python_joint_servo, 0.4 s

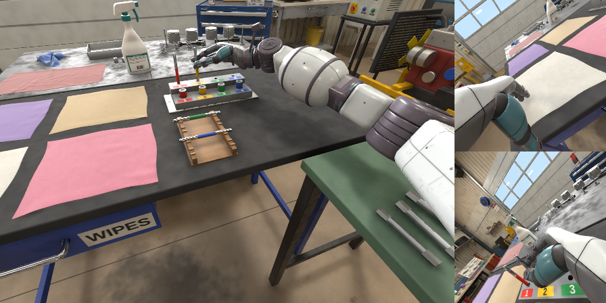R joints 109 38 -64 60 136 -41 15, 1019 -153 979, -5 97 -24, 100 5 -1, 4, tips 22 44 153, 31 68 154, 5 70 154. L joints 34 60 32 117 64 -90 9, 598 579 891, 0 0 -100, -100 0 0, 119, tips 21 13 152, 30 -130 154, 6 -130 154. Torso joints 276. Base. Head -17 41. Camera 259 -25 1233, 72 -22 -66, -30 -96 0
right.servo_j([1.905, 0.663, -1.124, 1.044, 2.379, -0.708, 0.258])
right.gripper.move(0.004)
right.move_thumb(0.022, 0.044, 0.153)
right.move_index(0.031, 0.068, 0.154)
right.move_middle(0.005, 0.070, 0.154)
left.servo_j([0.598, 1.042, 0.551, 2.033, 1.122, -1.579, 0.149])
left.gripper.move(0.119)
left.move_thumb(0.021, 0.013, 0.152)
left.move_index(0.030, -0.130, 0.154)
left.move_middle(0.006, -0.130, 0.154)
torso.move(0.276)
base.move(0.000, 0.000, 0.000)
head.move(-0.301, 0.719)

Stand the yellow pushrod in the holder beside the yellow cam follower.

right.servo_j([1.896, 0.661, -1.127, 1.038, 2.392, -0.705, 0.238])
right.gripper.move(0.000)
right.move_thumb(0.024, 0.064, 0.147)
right.move_index(0.030, 0.054, 0.149)
right.move_middle(0.006, 0.062, 0.151)
